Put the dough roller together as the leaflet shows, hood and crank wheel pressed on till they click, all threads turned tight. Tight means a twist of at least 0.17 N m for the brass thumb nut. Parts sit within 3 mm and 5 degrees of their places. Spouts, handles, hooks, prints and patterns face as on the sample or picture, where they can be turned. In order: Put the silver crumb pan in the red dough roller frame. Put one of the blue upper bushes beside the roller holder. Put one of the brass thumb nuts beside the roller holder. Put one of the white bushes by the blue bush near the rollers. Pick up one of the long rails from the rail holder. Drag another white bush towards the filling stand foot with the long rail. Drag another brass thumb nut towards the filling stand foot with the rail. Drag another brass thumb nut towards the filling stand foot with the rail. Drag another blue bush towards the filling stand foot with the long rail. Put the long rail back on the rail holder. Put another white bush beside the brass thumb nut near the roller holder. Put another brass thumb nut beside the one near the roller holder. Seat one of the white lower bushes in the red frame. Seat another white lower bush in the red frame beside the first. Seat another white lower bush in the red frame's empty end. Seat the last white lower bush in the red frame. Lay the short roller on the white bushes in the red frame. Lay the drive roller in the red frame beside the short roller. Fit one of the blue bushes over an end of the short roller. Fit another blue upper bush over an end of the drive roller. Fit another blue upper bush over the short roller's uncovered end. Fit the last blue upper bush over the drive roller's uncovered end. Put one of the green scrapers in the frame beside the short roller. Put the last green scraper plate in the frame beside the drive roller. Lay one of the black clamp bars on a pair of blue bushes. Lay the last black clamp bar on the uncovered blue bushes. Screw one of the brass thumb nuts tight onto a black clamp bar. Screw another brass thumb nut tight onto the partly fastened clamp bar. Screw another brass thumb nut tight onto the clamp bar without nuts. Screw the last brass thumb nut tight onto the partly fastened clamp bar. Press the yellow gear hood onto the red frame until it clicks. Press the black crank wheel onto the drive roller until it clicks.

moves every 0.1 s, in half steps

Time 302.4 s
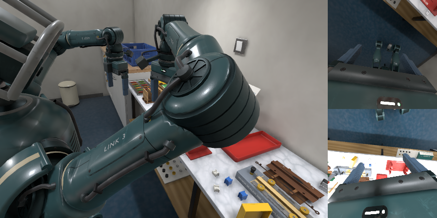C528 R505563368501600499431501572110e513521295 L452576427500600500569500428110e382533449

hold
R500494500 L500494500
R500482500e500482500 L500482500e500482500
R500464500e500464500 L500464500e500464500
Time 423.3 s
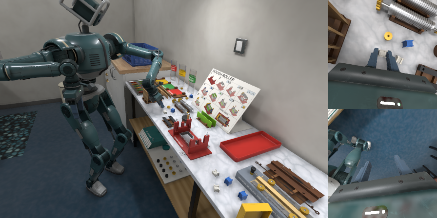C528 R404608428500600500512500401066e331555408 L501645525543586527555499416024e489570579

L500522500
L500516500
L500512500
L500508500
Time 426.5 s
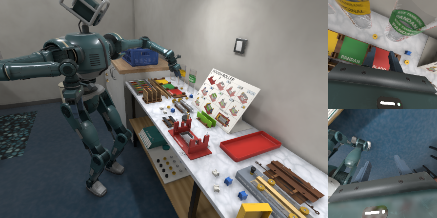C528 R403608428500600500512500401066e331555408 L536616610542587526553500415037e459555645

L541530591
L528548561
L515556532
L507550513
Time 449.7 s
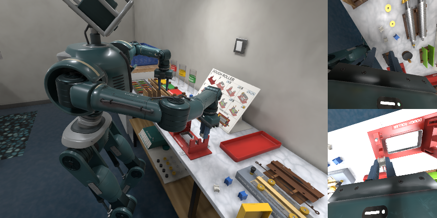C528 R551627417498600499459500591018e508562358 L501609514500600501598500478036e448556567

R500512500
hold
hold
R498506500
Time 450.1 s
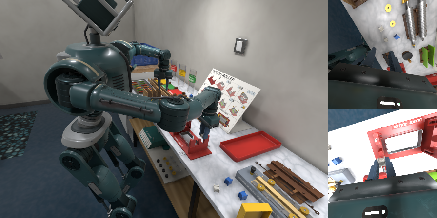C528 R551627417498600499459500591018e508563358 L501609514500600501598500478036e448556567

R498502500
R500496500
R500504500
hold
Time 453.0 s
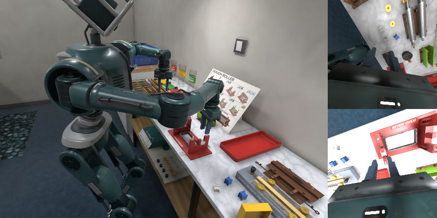C528 R551618415498600498466501594033e508558355 L501609514500600500598500478036e448556567

R506494450500556500500
R507498446500560500500
R504500450500556500500
R503500454500552500500
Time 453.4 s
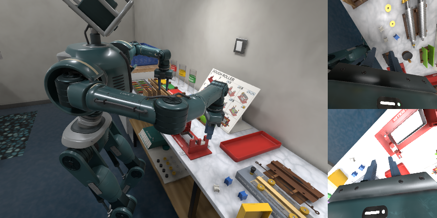C528 R552617404498600499507501600033e505557347 L502609514500600501598500478036e448556567

R506500452500554500500
R507500446498560500500
R506500440498566500500
R506500438500570500500
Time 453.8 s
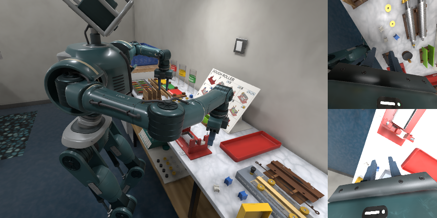C528 R553617393498600499548502588033e502557340 L501609514500600500598500478036e448556567

R509500436500570498500e481492463
R508500438500570500500
R506498442500564500500
R504500448500558500500
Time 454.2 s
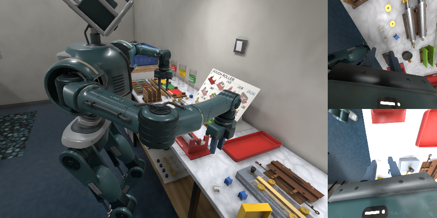C528 R555617380499600500584501554033e497556332 L501609514500600500598500478036e448555567

R505502454500552500500
R505504454500552500500
R506512448500558500500
R505526444500562500500
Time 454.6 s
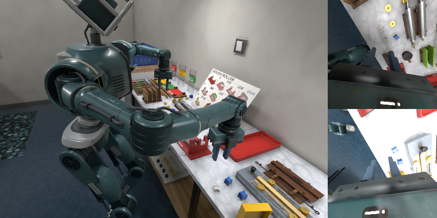C528 R556618370499600500599500516033e494557328 L501609514500600500598500478036e448555567

R506538450500554500500
R504546468500536500500
R501552484498518500500
R501552496
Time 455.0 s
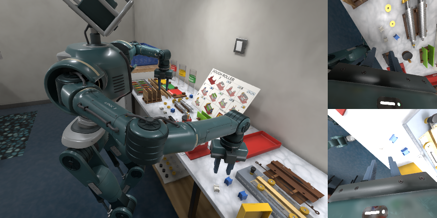C528 R556627362500600500599500488033e492561326 L501609514500600501598500478036e448555567

R500556500500502500500
R500566500
R500562500
R500548500
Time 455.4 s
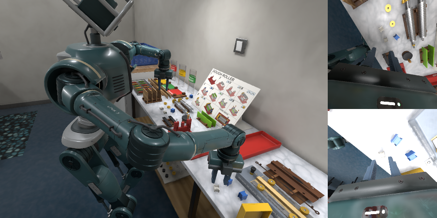C528 R556640362499600500599501487033e493567327 L502609514500600501598500478036e448555567

R502526500
R500510500
R500502500
hold
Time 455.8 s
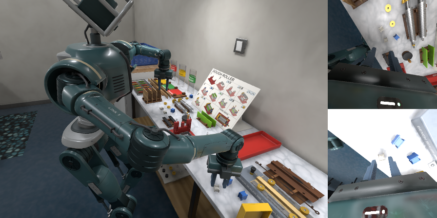C528 R556643362500600500599500487033e493569328 L501609514500600501598500478036e448555567

hold
hold
R498512502
R498524502500498498500
R498530502
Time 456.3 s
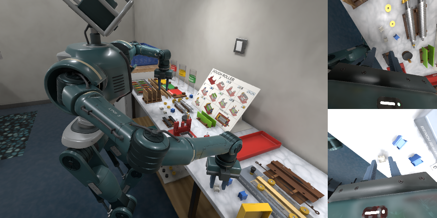C528 R556647363500600500599500488033e493570328 L501609514500600501598500478036e448555567

R500526500
R500516500
hold
hold
R500500500500500500467
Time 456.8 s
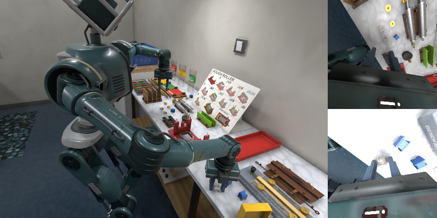C528 R556649363500600500599500488033e493572329 L501609514500600501598500478036e448555567

hold
hold
hold
hold
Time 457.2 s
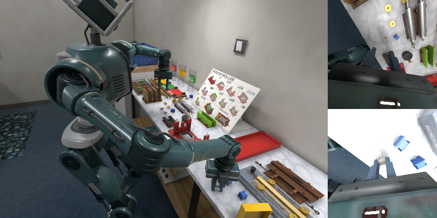C528 R556649363500600500599500488018e493572329 L501609514500600501598500478036e448555567

hold
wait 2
R500486500
R500472500
R500454500
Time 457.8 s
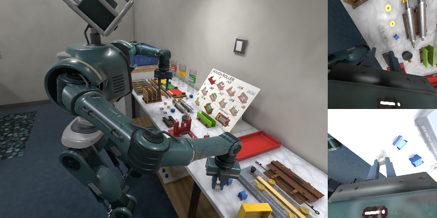C528 R556646363500600500599500488018e492570328 L501609514500600501598500478036e448555567

R498442500
R500420500
R500402502500502502500
R495396515500510502500
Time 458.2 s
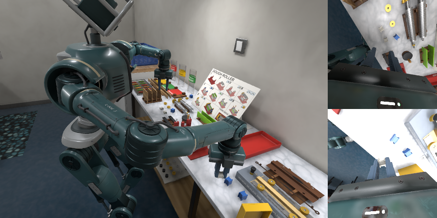C528 R556628363500600500599500486018e492563326 L501609514500600501598500478036e448555567

R489408534500518502500e506452501
R485436552500528502500e510466510
R483464564500536502500
R485486562500534500500
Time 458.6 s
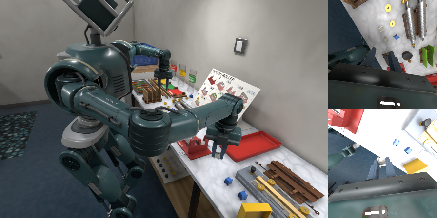C528 R553616374500600499594500465018e494556327 L501609514500600501598500478036e448556567

R485498556500532500500
R482500570502542500500
R478502589502552500500
R477502595500554502500
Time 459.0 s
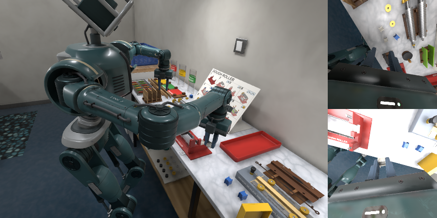C528 R549616390500600500578500438018e498556333 L501609514500600501598500478036e448556567

R476502587500550502500
R482500568502540500500
R485502554502532500500
R484506558500534500500
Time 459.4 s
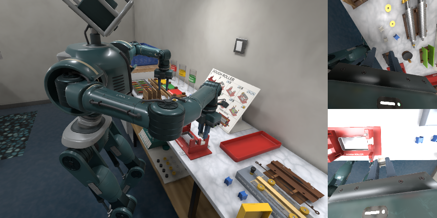C528 R545616404500600500558500418018e503557341 L501609514500600501598500478036e448556567

R483512564500538500500
R488520551500528500500
R494524527500516500500
R498516510
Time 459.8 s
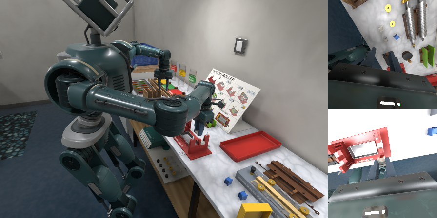C528 R543620413500600500542500409018e505559348 L501609514500600501598500478036e448556567

hold
hold
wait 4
R500512500
R498526498498502498500
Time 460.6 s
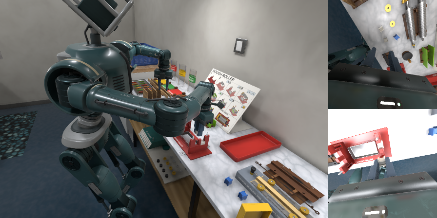C528 R543621413500600500542500409018e505560349 L501609514500600501598500478036e448556567

R498532500
R500528500500500498500
R500524500
R500520498
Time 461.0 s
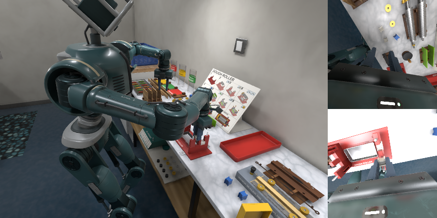C528 R543627413502600500542499409018e505563349 L501609514500600501598500478036e448556567

hold
hold
hold
R500510498
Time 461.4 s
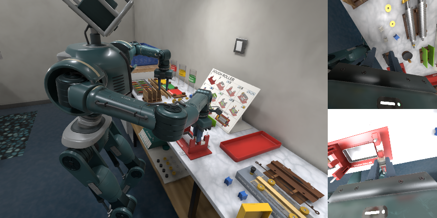C528 R543628413502600500542499409018e505563349 L501609514500600501598500478036e448556567

R500520498
R500532498
R500536498
R500532498
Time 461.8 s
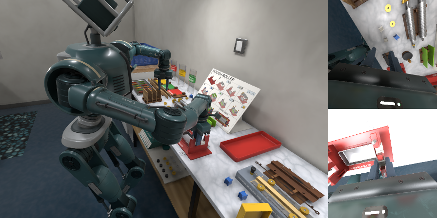C528 R543635413502600500542499409018e505566349 L501609514500600501598500478036e448556567

R500526498
hold
hold
hold
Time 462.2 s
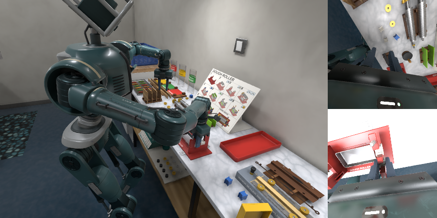C528 R543637413502600500542499409018e505568350 L501609514500600501598500478036e448556567

R500502498500500500510 L503506496506494501500
R500500498500500500509 L508514491514486503500
R502490500 L515524485526474503500
R502472502 L520530480536464503497
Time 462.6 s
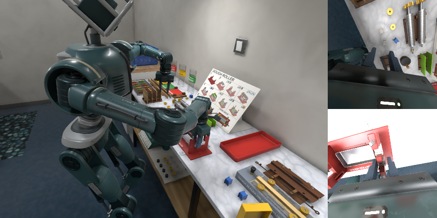C528 R543635413502600500542499409027e505567349 L504612512497599514600504492035e458555565

R500448502 L521526476542460504500
R498430500 L521518478540462502500
R498430500 L516510481533470499500
R498440502 L513508486527476497500
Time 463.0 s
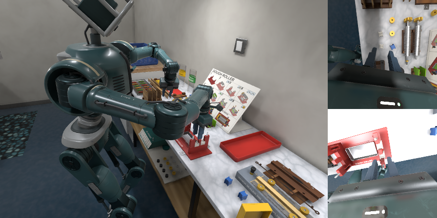C528 R543622413502600500542499409027e505561348 L507616507490592538598503518033e483554556

R495458497 L511524488523480498500
R489474485 L510544490520482500500e552512464
R471486461 L506552493513488498500
R453488441 L503550496506494499500
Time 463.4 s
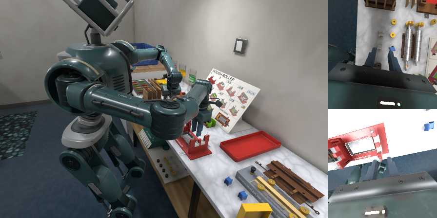C528 R539617408502600500542499409027e503558344 L509624506486586548596500529033e494557548

R435492419e454486415 L500550498
R425494405 L500552502
R419496396500500502500 L499560506
R416494393 L496564509
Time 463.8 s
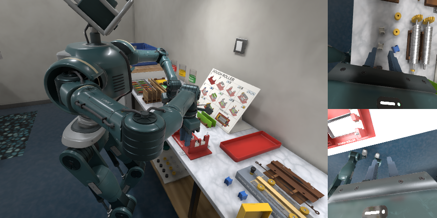C528 R523615388502600500542499409027e491556324 L509636506485586549596500529033e496561547

R414492393 L498550510
R415490395500500502500 L498532510
R416490393 L499516506
R415488395
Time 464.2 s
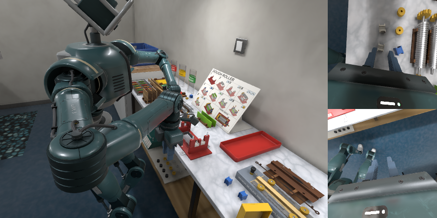C528 R505613366502600500542499409027e466555305 L509643508485586549596500529033e495564547

R417486395
R421486398500500502500
R429488408
R440490425
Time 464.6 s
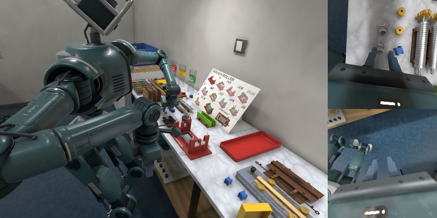C528 R489610346501600500542500409027e434554298 L509642508485586548596500529033e495564547

R460492447e418504504
R476496467e450506504
R489498485e479504502
Re496500501
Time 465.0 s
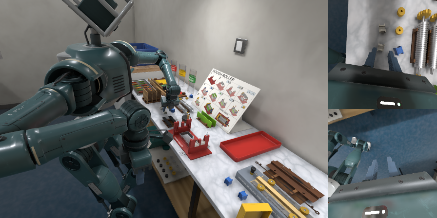C528 R484609340500600500542500409027e421555298 L509642508486586548596500529033e495565547

hold
hold
hold
hold
L493504505
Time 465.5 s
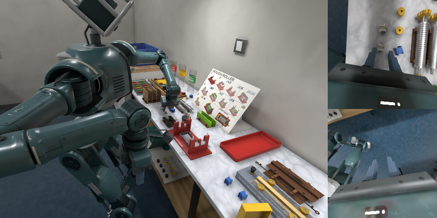C528 R484609340500600500542500409027e421555298 L509642508486586548596500529033e495565547

L488508510
L487516516
L489524516
L493524515
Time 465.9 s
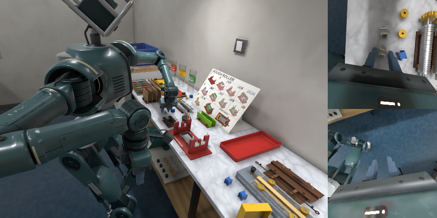C528 R484609340500600500542500409027e421555298 L506646511485586548596500529033e493566548

L496520511
hold
hold
L500500500
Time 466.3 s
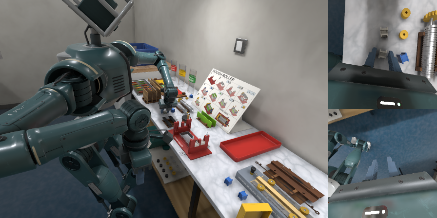C528 R484609340500600500542500409027e421555298 L506648512485586548596500529033e492567549

L500500500498500498467
Le500494500
L500500500500500500500
hold
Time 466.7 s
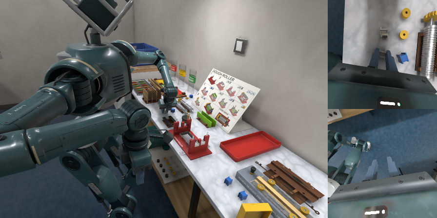C528 R484609340500600500542500409027e421554298 L506648512486587548596499529018e492566549

hold
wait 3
L500488498
L501474494
L506452483
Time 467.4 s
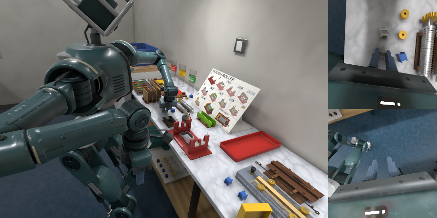C528 R484609340500600500542500409027e421554298 L506646512486587548596500529018e492565549

L507436475
L508420473
L506410479
L508404481500506500500e506458499
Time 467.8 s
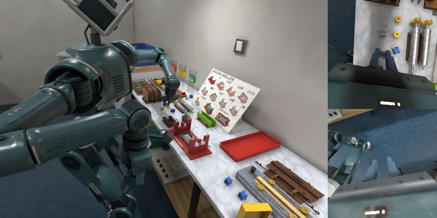C528 R484609340500600500542500409027e421554298 L507630507486587548596499529018e493560549

Re500502500 L511408478498516502500e512440492
L521432457494534501500e528434475
L532458441492546500500e539450459
L532480441493546503500
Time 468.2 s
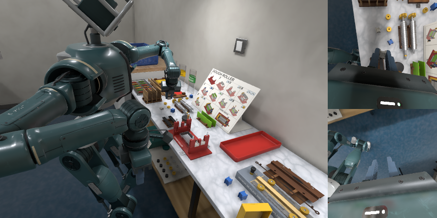C528 R484609340500600500542500409027e421554298 L512615498497588546600500507018e498548544

L528494451494540501500
R500500500 L529500447492544500500
L534500433492554500500
L541500420496562499500
